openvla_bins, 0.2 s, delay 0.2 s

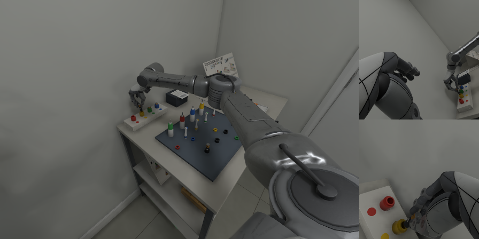R -229 -86 826, -1 70 72, -97 -18 16, 5, tips 17 39 134, 26 60 136, 7 60 135, -12 47 60. L -460 7 283, 21 22 95, -29 95 -16, 104, tips 9 10 133, 25 -112 135, 6 -113 135, -11 -113 131. Base. Head -32 37. Camera 547, 0 -80 -61

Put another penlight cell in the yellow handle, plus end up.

129 129 130 126 127 129 0 128 128 128 128 128 128 128 128 128 128 128 128 128 128 128 128 128 128 255 128 128 128 128 128 128 128 128 128 128 128 128 128 128 128 128 128
